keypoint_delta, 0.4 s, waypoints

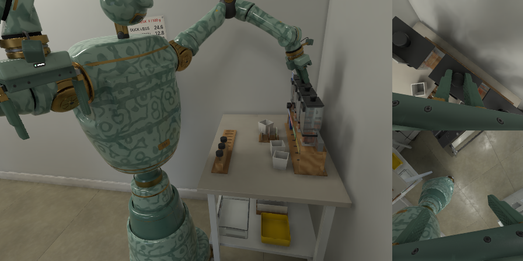R -290 155 410, 0 100 0, -61 0 -79, 110. L 454 303 1014, 42 91 8, 19 0 -98, 22. Base. Camera 610, -5 45 89, 99 10 0

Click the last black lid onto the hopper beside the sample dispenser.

R500500500500500499500500499 L500500501493502520501502477 B500500500
